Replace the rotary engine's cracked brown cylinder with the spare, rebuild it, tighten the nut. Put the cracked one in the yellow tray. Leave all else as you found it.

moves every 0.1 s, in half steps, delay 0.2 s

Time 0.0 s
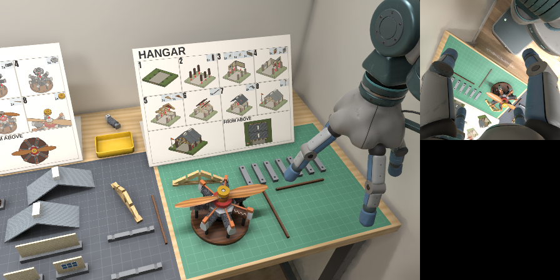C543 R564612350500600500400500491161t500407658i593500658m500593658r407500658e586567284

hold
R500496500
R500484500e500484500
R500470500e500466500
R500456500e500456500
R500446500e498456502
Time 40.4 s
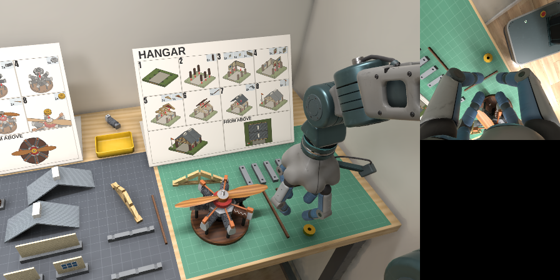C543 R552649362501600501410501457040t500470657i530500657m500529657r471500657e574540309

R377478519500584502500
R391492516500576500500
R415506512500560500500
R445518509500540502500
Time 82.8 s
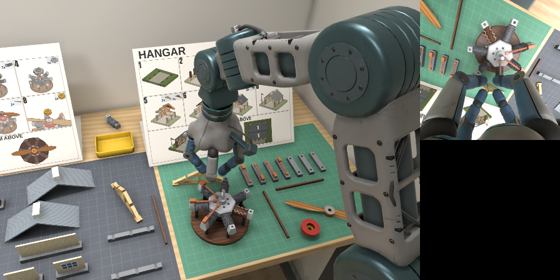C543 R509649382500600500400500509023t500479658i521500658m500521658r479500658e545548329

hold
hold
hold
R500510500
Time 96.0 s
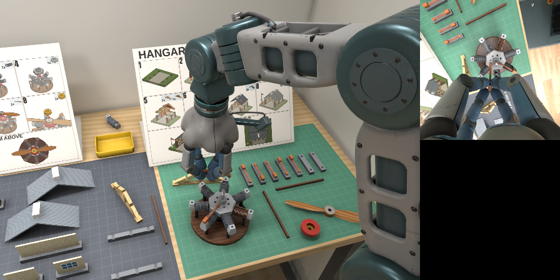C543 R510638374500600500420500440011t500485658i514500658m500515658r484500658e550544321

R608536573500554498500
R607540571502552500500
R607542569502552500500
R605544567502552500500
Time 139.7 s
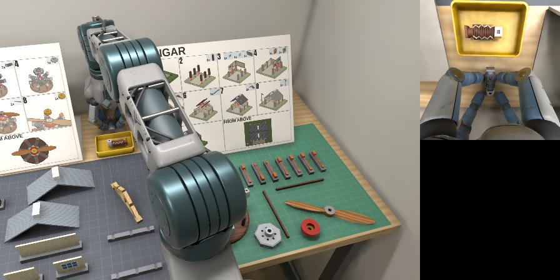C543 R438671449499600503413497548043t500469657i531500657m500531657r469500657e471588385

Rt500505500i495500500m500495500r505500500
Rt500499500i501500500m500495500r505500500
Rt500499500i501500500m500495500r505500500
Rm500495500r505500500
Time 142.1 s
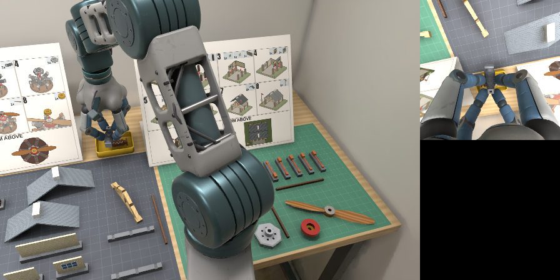C543 R448651413499600505429496571024t500476657i525500657m500518656r483500656e487551359

R592478434498594498500
R601480448498596500500i495499498m500499500r502500499
R607482462498596500500
R611482475498596498500
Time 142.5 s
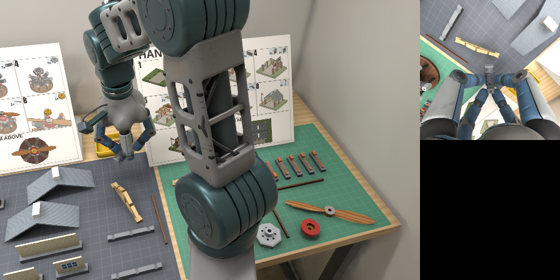C543 R465646395502600504487496599023t500476657i524500657m500518656r483500656e501541344

R613484485498594498500
R617488496498590500500e550498469
R618490504498584500500e543500480
R609492510498568498500i496499498
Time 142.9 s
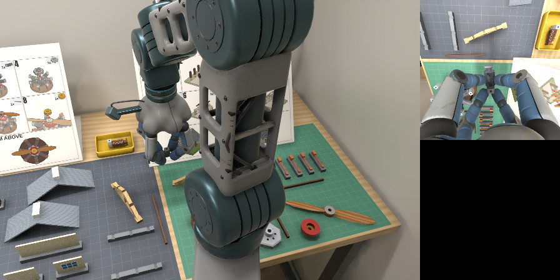C543 R488642389503600502554496584023t500476657i524500657m500518656r483500655e513539333

R589496511500552498500i496499498r502500499
R567498511500534498500i496499499
R546500510500518498500t500501500i499499500r501500500
R523500506500508498500i499499500
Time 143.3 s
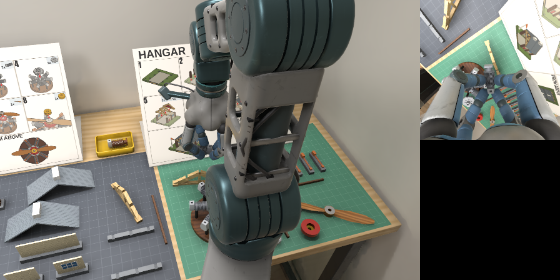C543 R511641390504600499589497546022t500476657i523500656m500518656r483500655e521539330

Ri498499499
Rt500502499i497499499m500499499r502500499
Ri497499499
Ri497499499
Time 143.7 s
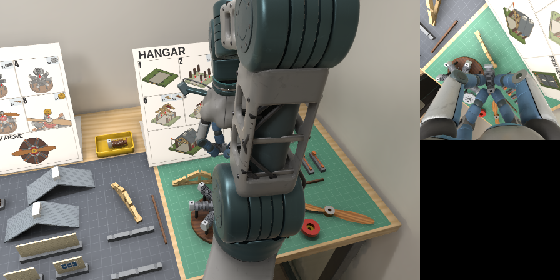C543 R517641391504600499592497538022t500477657i524500657m500517656r484500656e522539331

Ri497499499 B496500500
Ri497499499 B484500500
Ri497499499 B469500500
B456500500
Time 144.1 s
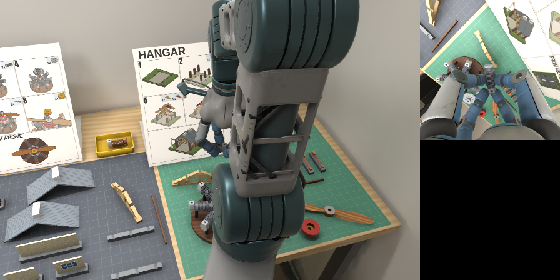C543 R517641391504600499592496538021t500477656i524500657m500517656r485500655e522539330

B450500500
B450500500
B456500500
B468500500
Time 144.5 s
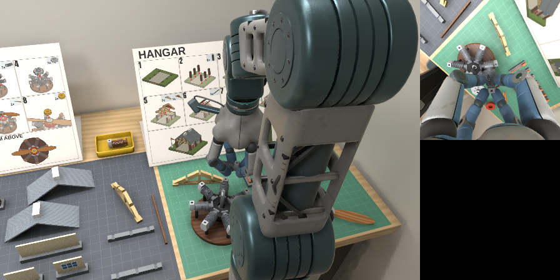C543 R524641374504600499592496538022t500476657i525500657m500517655r485500655e529539314

Rt500502500i495499498r499500501 B484500500
hold
hold
hold
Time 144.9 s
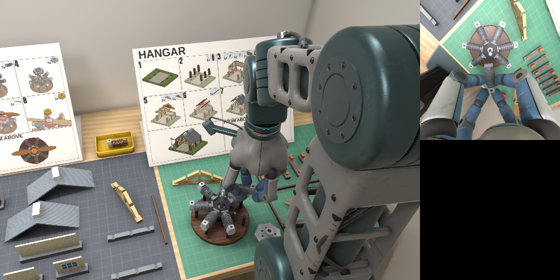C543 R530640361504600499592496538022t500476657i525500657m500517655r484500655e535539301

hold
hold
R502508500500502502500
R504514497501504506500
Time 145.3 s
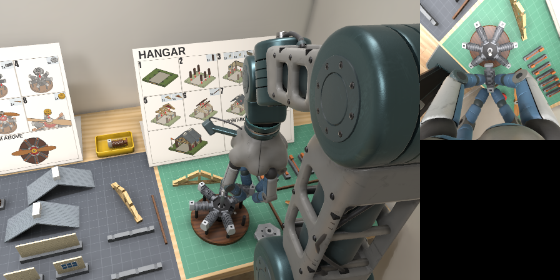C543 R530641361504600499592496538023t500475658i525500657m500517655r484500656e535539301

R506524497501506508500
R508532497502508510500
R506538497503506508500
R506538497503504506500
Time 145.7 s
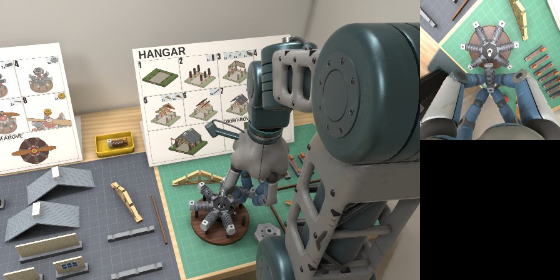C543 R531644361501600499593499536023t500475658i525500657m500517655r484500656e536539302

R504536497501504504500
R502530500i495499498
R500522500
R498516500i495499498
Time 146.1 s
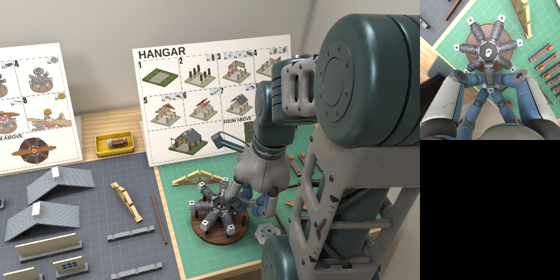C543 R532652361497600500595503532023t500475658i525500657m500517655r484500656e537539306

R500510500i495499498
R500506500i495499498
Ri495499498
Ri495499498
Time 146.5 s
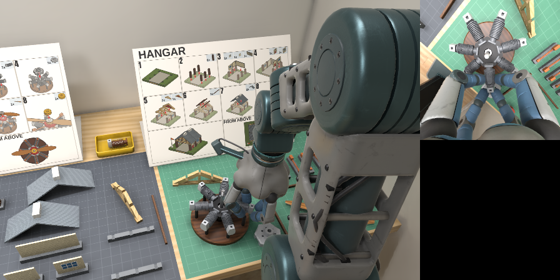C543 R532656361496600500595503532023t500475658i525500657m500517655r484500656e537540309

Ri495499498
Ri495499498
Ri495499498
R500504500500500502500i495499498
R500510500i495499498
R500514500i495499498
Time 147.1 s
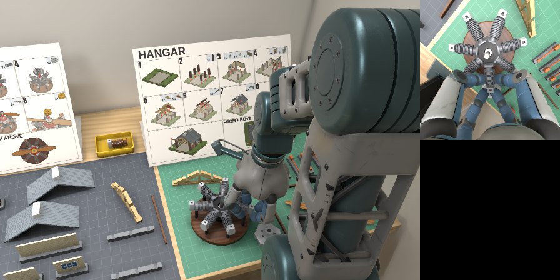C543 R532656361496600501595503532023t500475658i525500657m500517655r484500656e537540310

R500512500i495499498
R500510500500498500500i495499498
R500508500i496499498
R500508500i496499498
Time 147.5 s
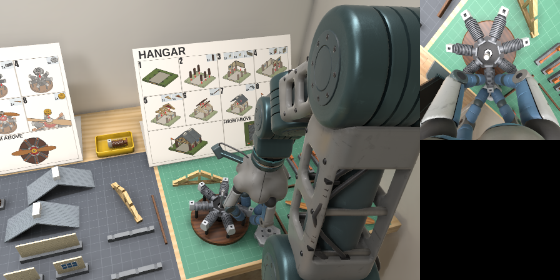C543 R532659361496600500595504532023t500475658i525500657m500517655r484500656e537540312

R500508500i496499498
R500506500t500504498i495499499
Ri495499499
Ri495499499
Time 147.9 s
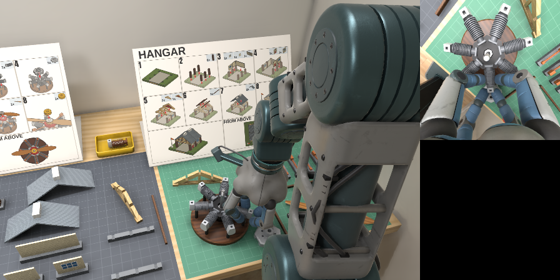C543 R532660361495600500594504533023t500475658i525500657m500517655r484500656e537541313

Rt500503499i495499498
Ri495499498
Rt500502499i496499498
Rt500501500i499500500
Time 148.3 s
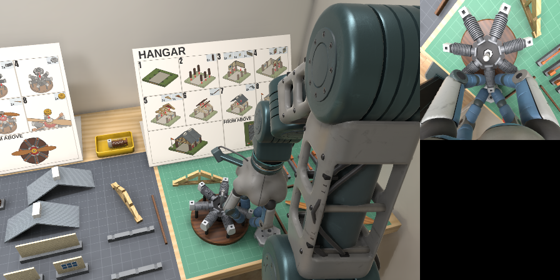C543 R532660361495600501594504533022t500476657i526500658m500517655r484500656e537541314

R500498500t500499500i501500500m500501500r499500500
Rt500497500i503500500m500504500r496500500
R500496500t500496500i504500500m500505500r495500500
R500490500
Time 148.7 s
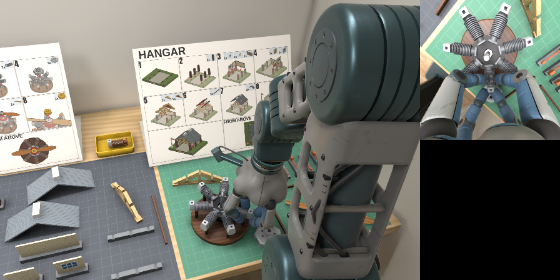C543 R532660361495600501594504533024t500474657i527500658m500517655r483500656e537541313

R500480500t500505500i495500500m500503502r496500502
R500466500t500504499i494500498m500499501r502500500
R502458500500494500500t500504500i495500500m500501502r499500501
R508464499500470500500t500502499i496500498m500498499r503500499
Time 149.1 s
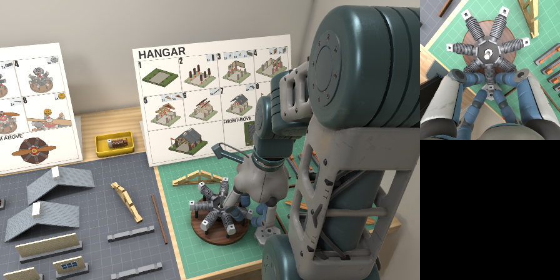C543 R532657361495600501594504533029t500474657i527500658m500522656r478500657e537540311

R513476496500444498500t500503499i495500498m500496498r505500498
R519486493500422498500t500501500i498500500m500499500r501500500
R521492492500410498500t500502499i496500499m500496499r503500499
R521500490502406498500
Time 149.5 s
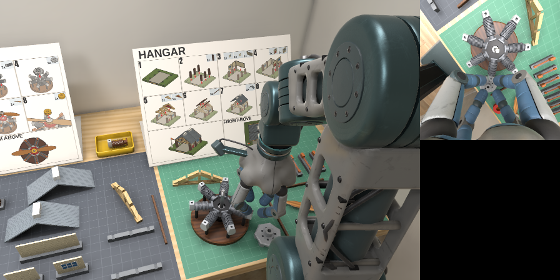C543 R534650360496600500581503558023t500478656i521500656m500519656r482500656e539539305

R521506490502406498500t500499501i502500501m500504501r495500501
R523512490502406498500m500505502
R523518492502408498500r495500502
R519530493502418498500i502500501
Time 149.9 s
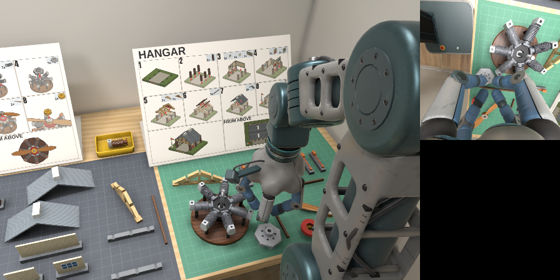C543 R538651358498600499526502597023t500478657i520500656m500520656r480500656e543539304

R515542493502430498500
R511546494502454500500
R506542497502478500500
R502526498
